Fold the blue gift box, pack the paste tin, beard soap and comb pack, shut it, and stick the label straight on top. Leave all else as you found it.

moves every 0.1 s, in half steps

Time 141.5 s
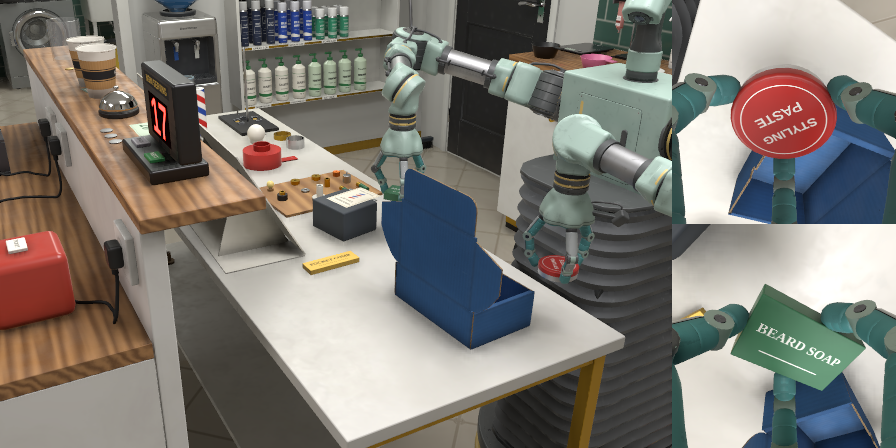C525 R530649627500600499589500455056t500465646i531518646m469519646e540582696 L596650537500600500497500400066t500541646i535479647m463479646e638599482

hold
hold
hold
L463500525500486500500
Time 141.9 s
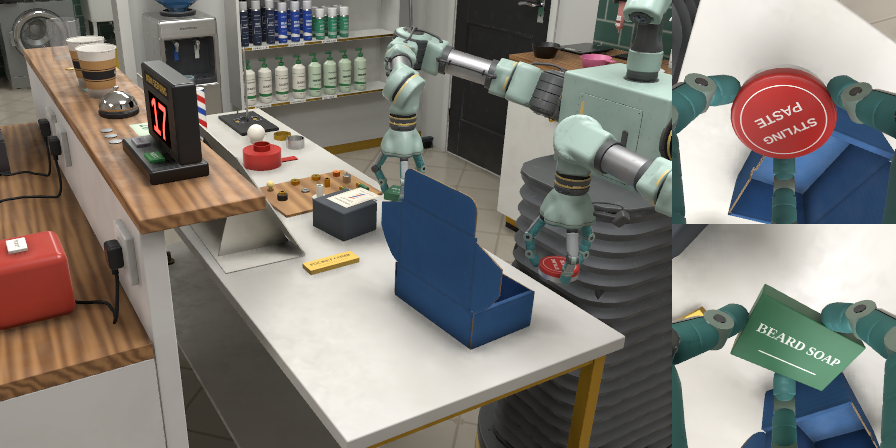C525 R530649626500600499589500455056t500465646i531518646m469519646e540582696 L596650537500600500497500400066t500541646i535479647m463479646e638599482

L423502549500470500500
L391504570500460500500
Rm513496497 L379504577500456500500
L376504581498454501500
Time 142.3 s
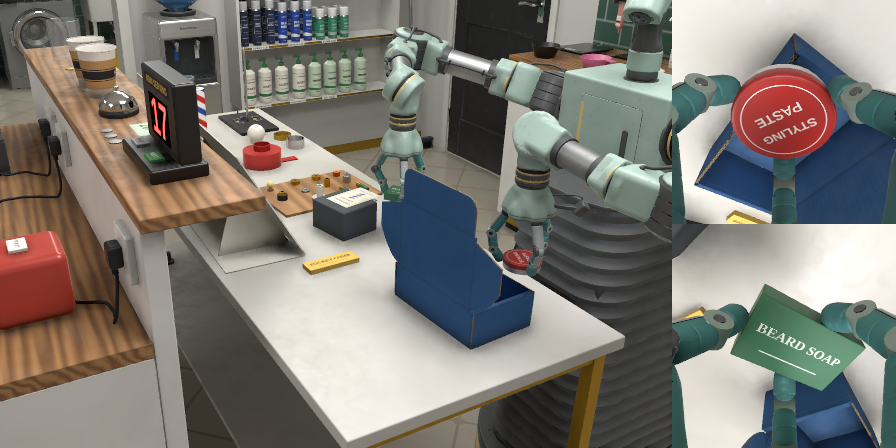C525 R530649626500600500589500455056t500465646i531518646m468519646e540582696 L579651547501600500518500402066t500541646i535480647m463479646e622600490

L376504581499454503500
L378504580499454503500
L381508577501454502500
L394526566501460502500
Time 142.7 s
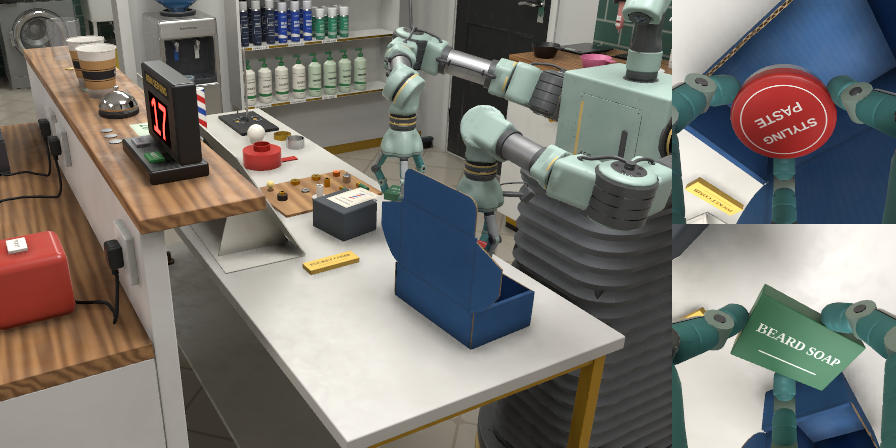C525 R530649626500600499589500455056t500465646i531518646m468519646e540582696 L558652560501600500543500410066t500541646i535480647m463479646e605601505

L413548556501468502500
L445568535501480502500
L475578518
L493584505
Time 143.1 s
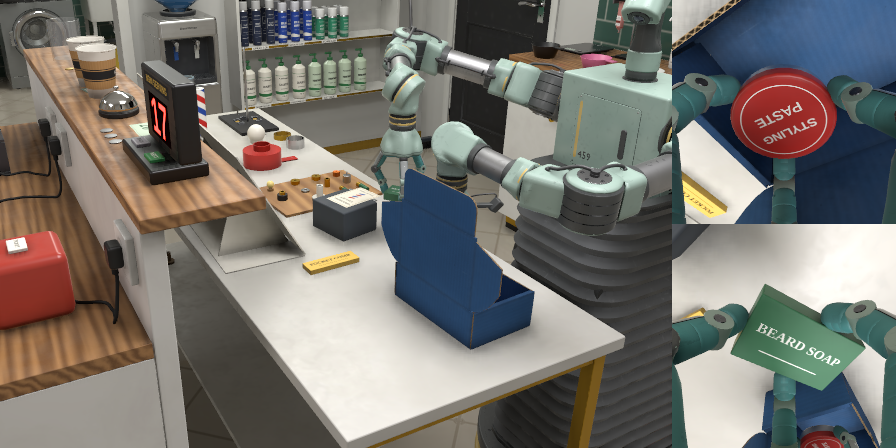C525 R530649626500600499589500455056t500465646i531518646m468519646e540582696 L549663566501600500553500415066t500541646i535480647m463479646e598608515

L500584500
L502576499
L502564499
L502548499
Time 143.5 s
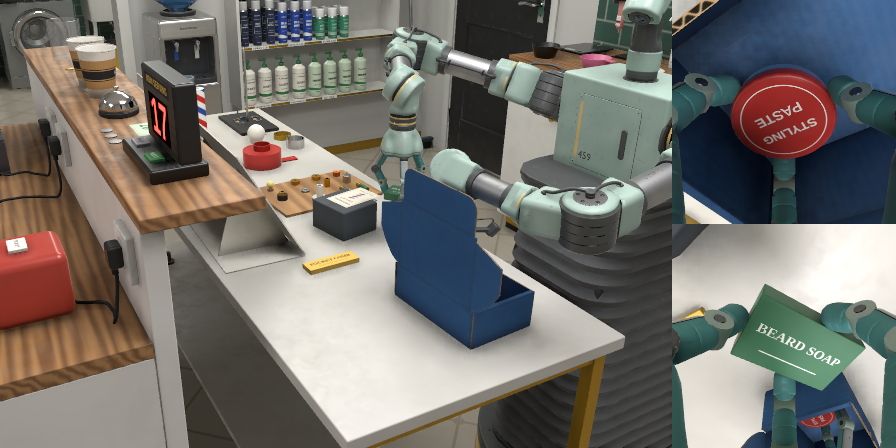C525 R530649626500600499589500455056t500465646i531518646m468519646e540582696 L549675566500600500553500415066t500541646i535480647m463479646e598617516

L504536500t500493499i491505498m510505498
L504522500t500498500i497502500m503502500
Lt500501500i501500500m499500500
Lt500502500i502499500m498499500
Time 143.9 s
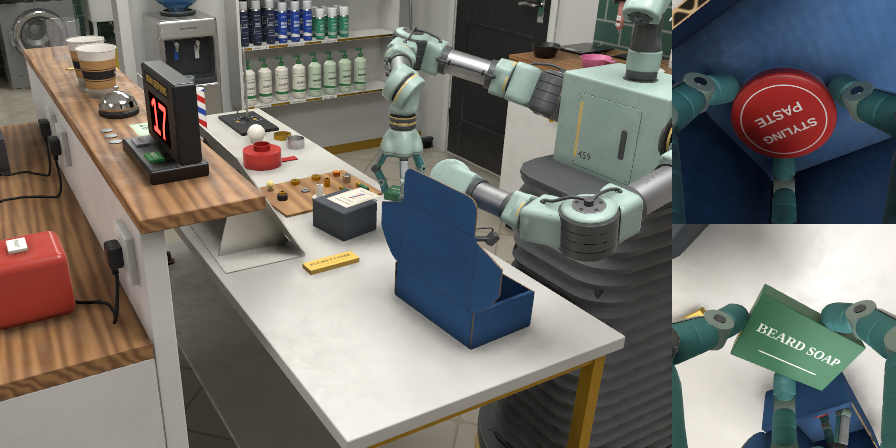C525 R530649626500600499589500455056t500465646i531518646m468519646e540582696 L549679566500600500553500415070t500543647i537479647m462478647e599620516

Lt500503500i503498500m497498500
Lt500504500i503498500m496498500
Lt500505500i504497500
Ri485496496 Li503498500m498499500
hold
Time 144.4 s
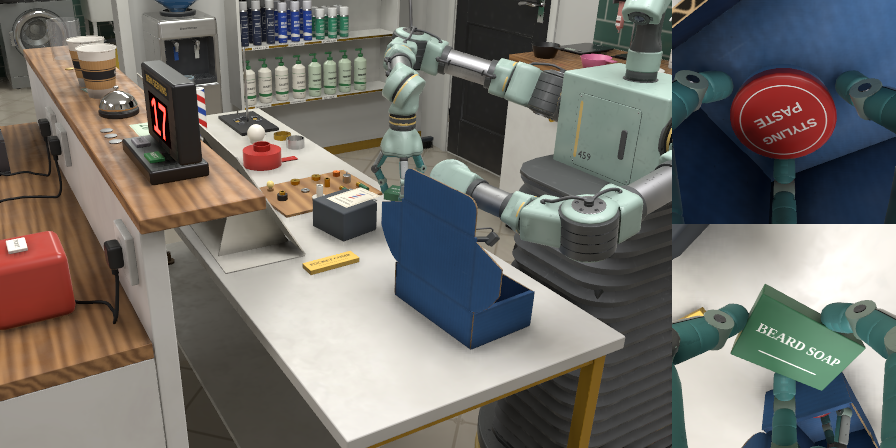C525 R530649626500600499589500455056t500465646i531519646m468519646e540582696 L549680566500600500553500415079t500547647i541476647m459476647e599620516

hold
Ri486495496
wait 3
R505496491500498500500 L502490499
R521498454500482500500 L502460499
R538500409500466500500m514496497 L502426499
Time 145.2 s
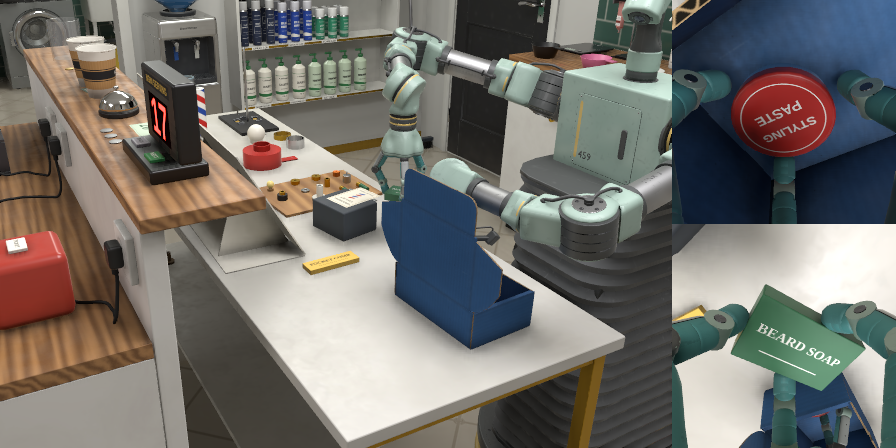C525 R531649625500600499590499457056t500465646i531519646m468519646e539582694 L549678566500600500553500415080t500548647i541476647m459476647e599619516

R553502376500452500500 L505400496
R558502359500446500500m514496496 L512392488500502500500t500496500i496502500m504502500
R561502355500444500500 L538402463498520505500t500488500i490506500m511506500
R563502354500444500500 L570418436496540511500t500488500i490506500
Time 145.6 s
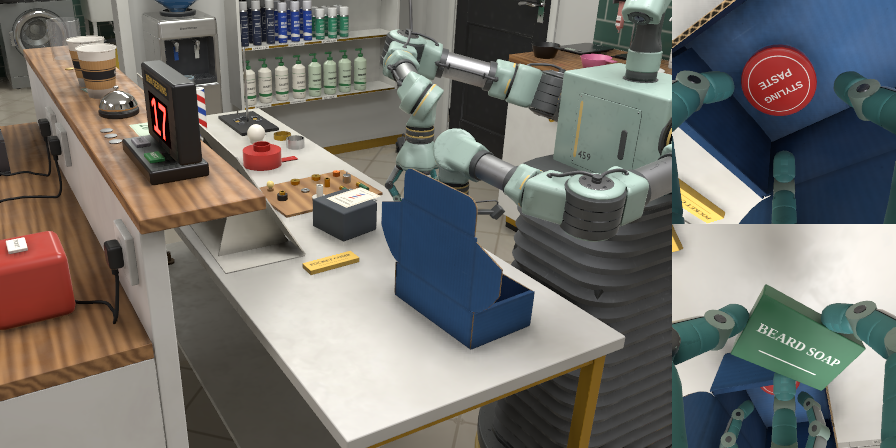C525 R539650604500600500599500484056t500465646i531519646m468519646e534580673 L550662564499600500551500414071t500543647i538478647m462478647e599609513

R563502356498444501500 L599438408495558513500t500488500i489506500m511506500
R563502354498444501500 L616452392496570515500t500497499i496502499m504502499
R563502354498444501500 L623462382495574518500t500493499i492505498m508505498
R561502355500444500500 L625466382495578518500t500499500i498501500m501501500
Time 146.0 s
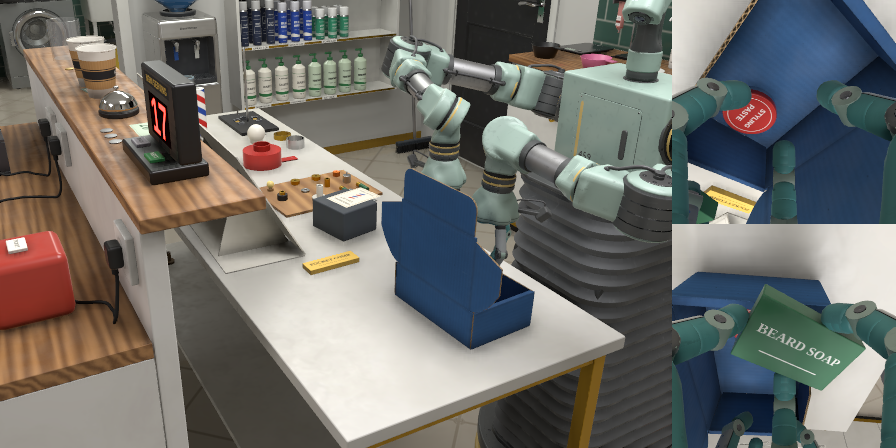C525 R548651580500600500599500515056t500465646i531519646m468519646e534580648 L567654548490600499518501402049t500533646i528483646m472484646e616601494

R562502357500444500500 L625466382495578518500t500495499i495503499m505503499
R559506360498446501500 L624466384494578516500t500500501i500500501m500500501
R553526376498452501500 L624466384492578517500t500497499i497502499m503502499
R544544397498462501500 L618468391494574516500t500501501i501499501m499499501
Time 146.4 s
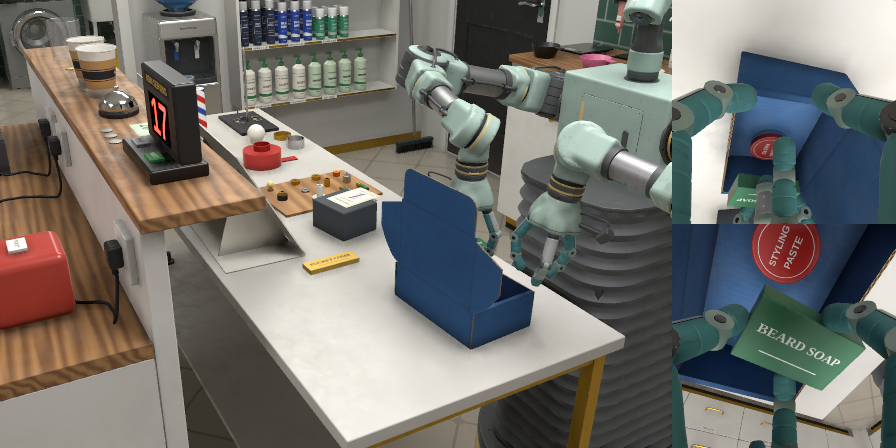C525 R558653557500600500590500544056t500465646i531519646m468519646e541581625 L586649529480598503474497403043t500530646i525485646m475486646e647598478

R528542435498476501500 L586476423494554511500
hold
L517492488i501500500
hold
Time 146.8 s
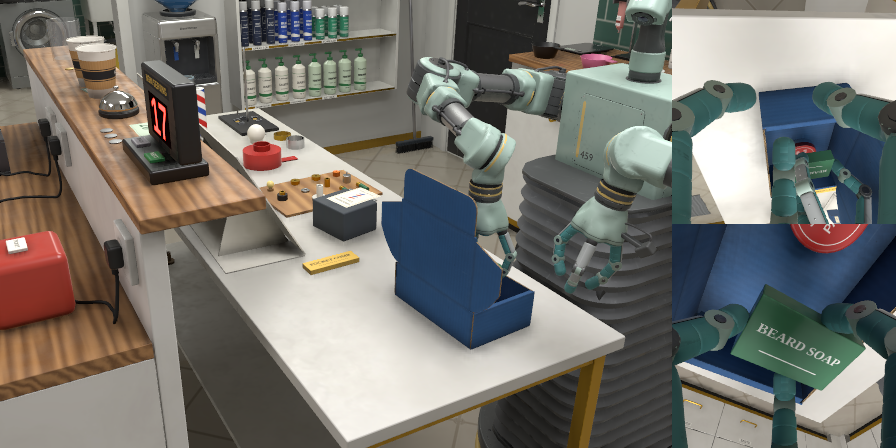C525 R561658549500600500585500553056t500465646i531519646m468519646e544585616 L597646519476597506453493412045t500531647i526485647m474485647e666598475

L501496502500500500500
hold
R504496500 L503498501
hold
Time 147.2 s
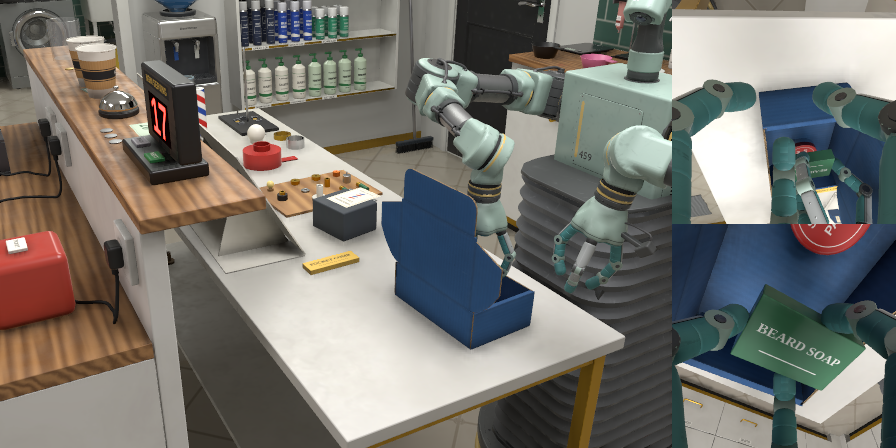C525 R561658549500600500585500553056t500465646i531519646m468519646e544585616 L597646519476597506453494412045t500531647i526485647m474485647e667598475

hold
hold
R499496507t500504499m515496496 L498496505
R499496507 L498496505
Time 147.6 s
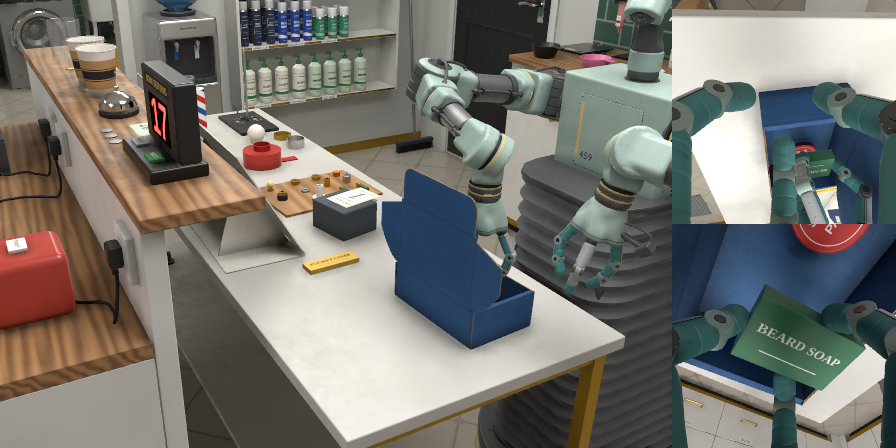C525 R561658549500600500585500553056t500465646i531519646m468519646e544585616 L597646519476597506453494412045t500531647i526485647m474485647e667598475

L498496505
Rm514496496
hold
hold
R502526504
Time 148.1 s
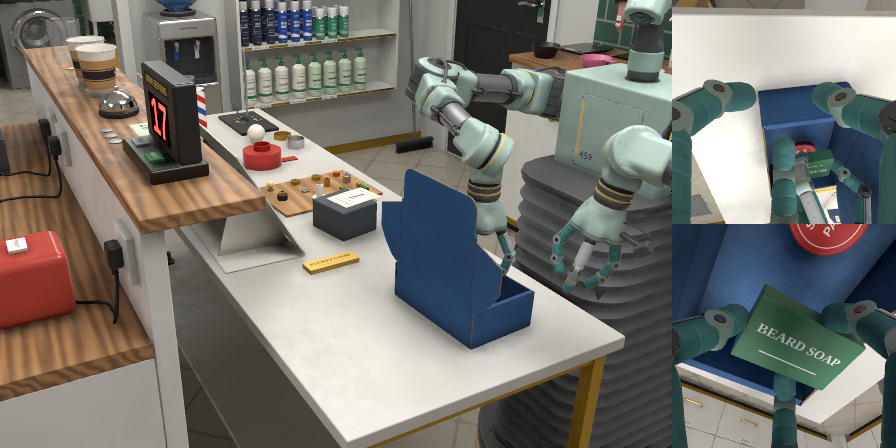C525 R561658549500600500585500553056t500465646i531519646m468519646e544585616 L596646519476597506453494412045t500531647i526485647m474485647e666598475

R502554504
R502576504
R501582502
R501574502
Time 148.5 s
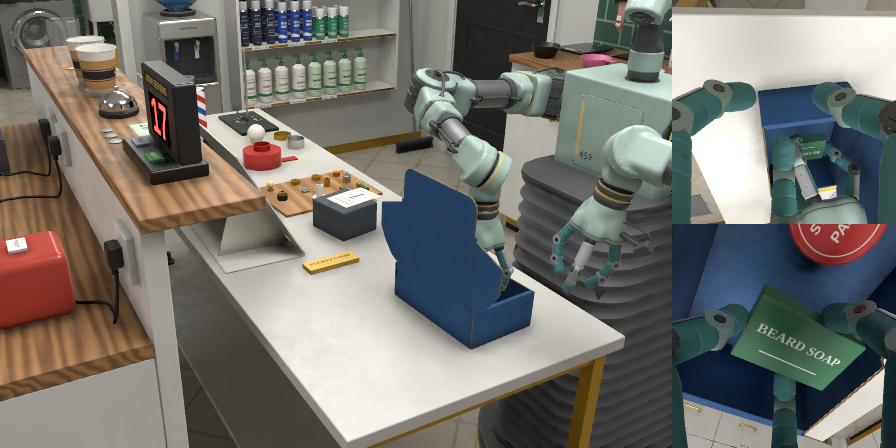C525 R561668549500600500585500553056t500465646i531519646m468519646e544592615 L596646519476597506453494412045t500531647i526485647m474485647e666598475

R502564504
R502548504
R502536504t500503499i489496497m511497497
R501522502t500501500i496499499m504499499
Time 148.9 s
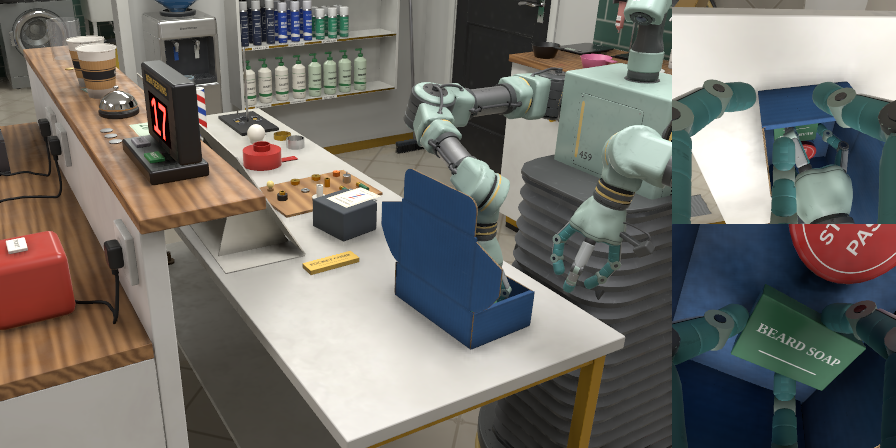C525 R561678549500600500585500553057t500465646i531519646m468519646e543598615 L596646519476597506453494412045t500531647i526485647m474485647e666598475

Rt500499500i501500500m499500500
R501502502t500498500i502501500m498501500
Rt500497500i502502500m497502500
Rt500496500i503502500m497502500
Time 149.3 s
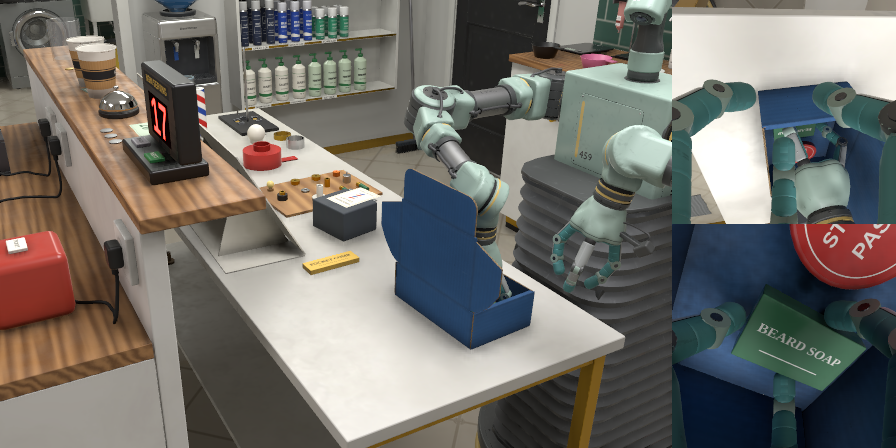C525 R561680549500600500585500553062t500462646i534520646m466520646e543599614 L596646519476597506453494412045t500531647i526485647m474485647e666598475

Rt500495500i504502500m497502500
Rt500496500i503501500
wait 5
Rt500499500
R502488504
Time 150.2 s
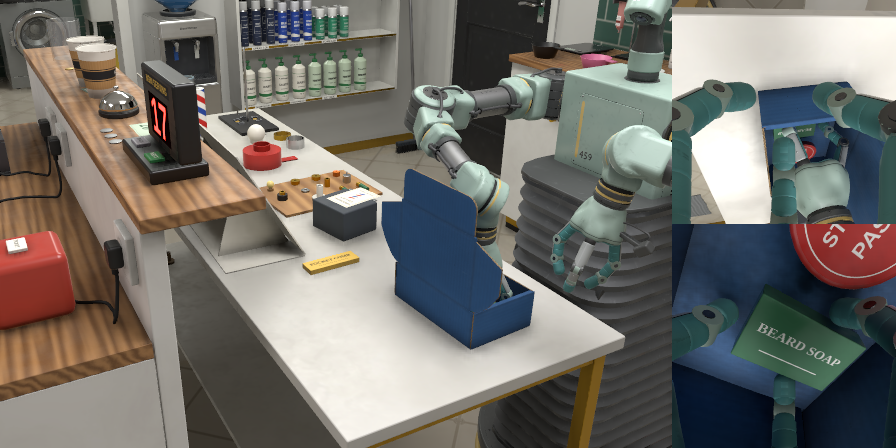C525 R561680549500600500585500553070t500457646i537521646m463522646e543599614 L596646519476597506453494412045t500531647i526485647m474485647e666598475

R502442504
R499394507t500495500i504502500m496502500
R488368532500510500500
R474374564500524500500
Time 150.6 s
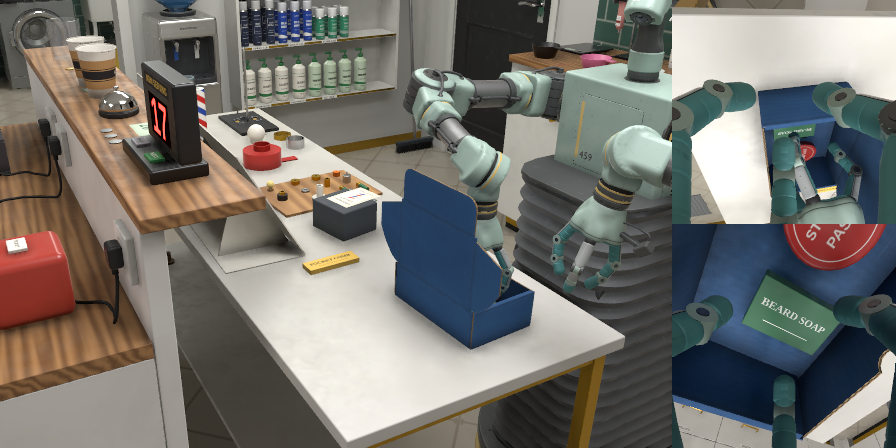C525 R560665551500600500586500551077t500453646i540523646m460523646e543591617 L596646519476597506453494412045t500531647i526485647m474485647e666598475

R456408603500544500500
R442442631500560500500
R433468650502570499500
R431480657502574499500
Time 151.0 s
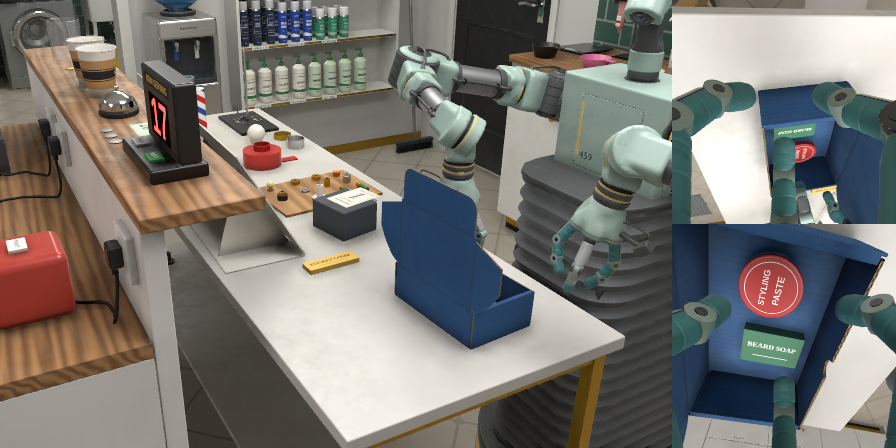C525 R550655571500600500598500521078t500452646i541523646m460524646e536583636 L596646519476597506453494412045t500531647i526485647m474485647e666598475

R430482658500574500500e475490662
R429484656500574500500
R414484643500574500500
R395488623502576499500
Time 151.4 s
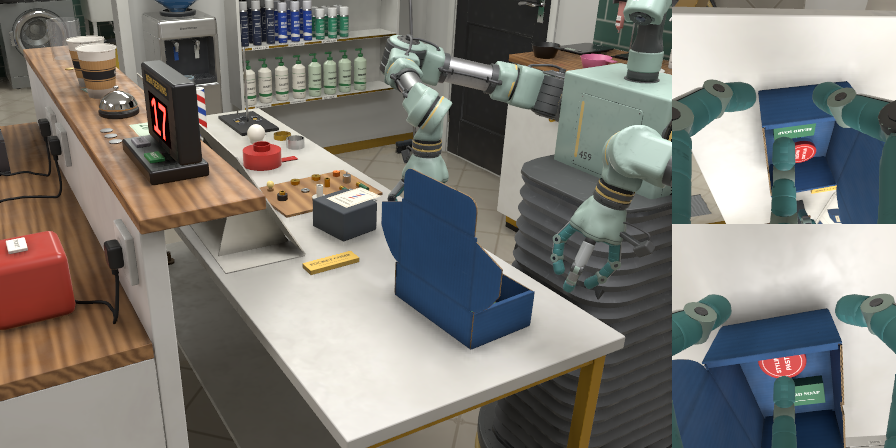C525 R537653595499600499598500479078t500452646i541523646m460524646e533581662 L596646519476597506453494412045t500531647i526485647m474485647e666598475

R370492588502576499500
R349496554502578499500
R336496529500578500500
R334500514500578500500
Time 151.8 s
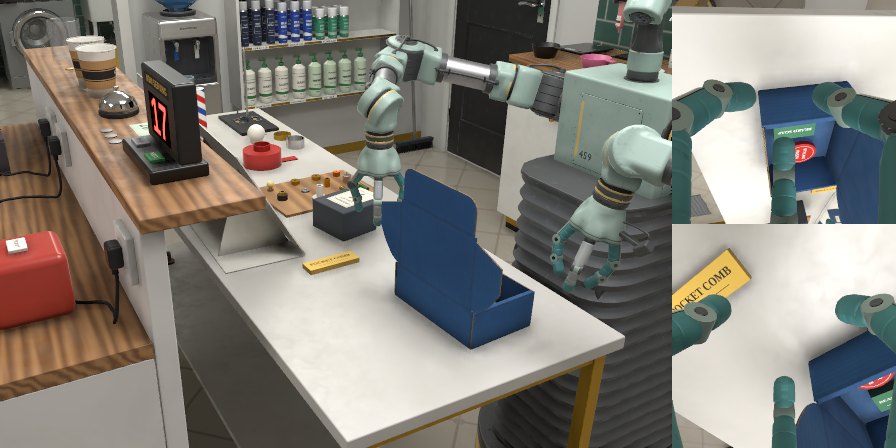C525 R513652604501600500580499440078t500452646i541523646m460524646e533583672 L596646519476597506453494412045t500531647i526485647m474485647e666598475

R347516495501576502500
R370538478501572502500
R413582475501552502500
R455614483
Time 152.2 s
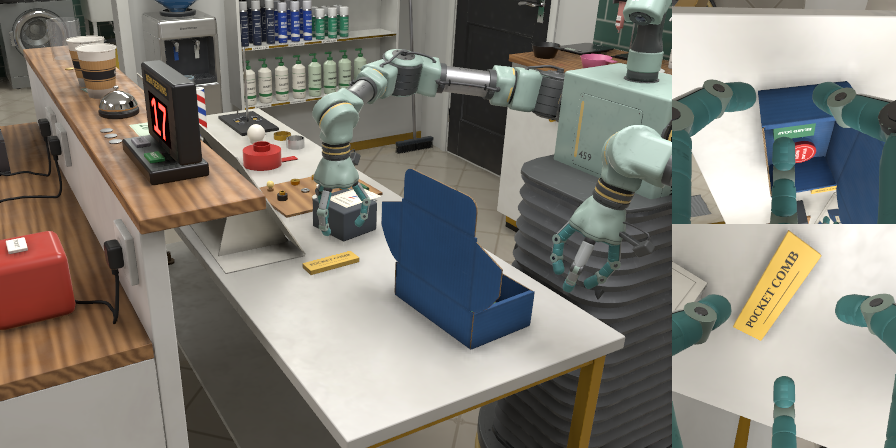C525 R493660602501600500553500415078t500452646i541523646m460524646e532589661 L596646519476597506453494412045t500531647i526485647m474485647e666598475

R483600492
R497560499
hold
hold
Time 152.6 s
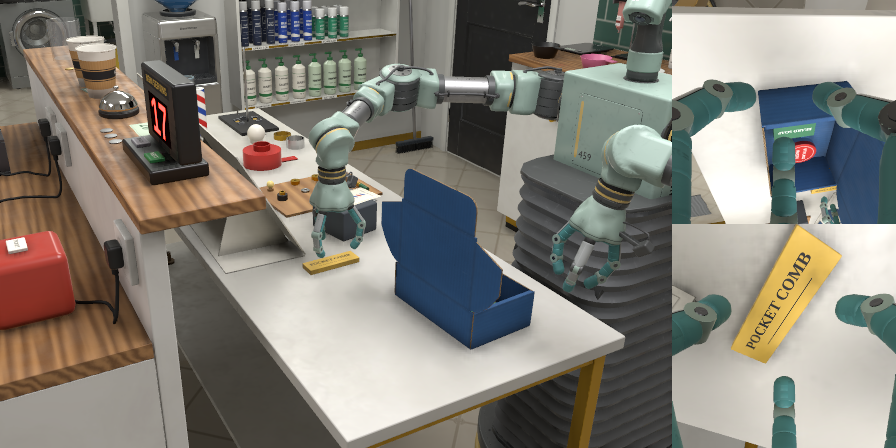C525 R492670601500600500550500414078t500452646i541523646m460524646e531597659 L596646519476597506453494412045t500531647i526485647m474485647e666598475

R504500500
hold
R502508499
R503524497
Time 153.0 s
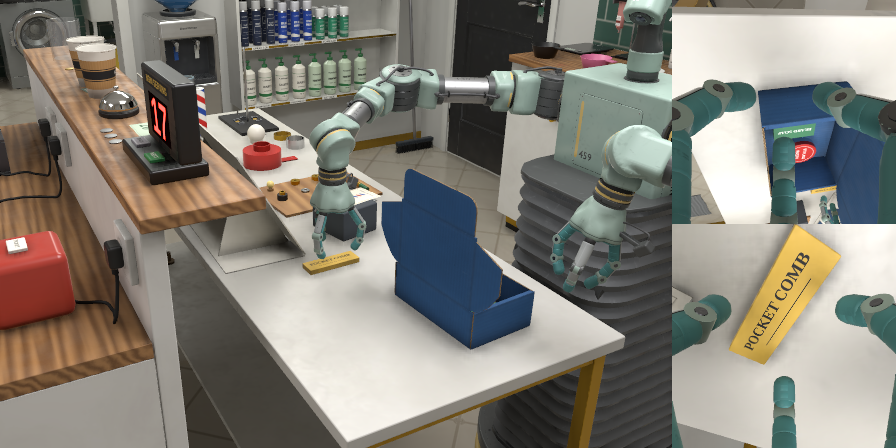C525 R492671601500600500551500414078t500452646i541523646m460524646e531598659 L596646519476597506453494412045t500531647i526485647m474485647e666598475

R503536497
R504540498499500503500
R504538500
R504534500
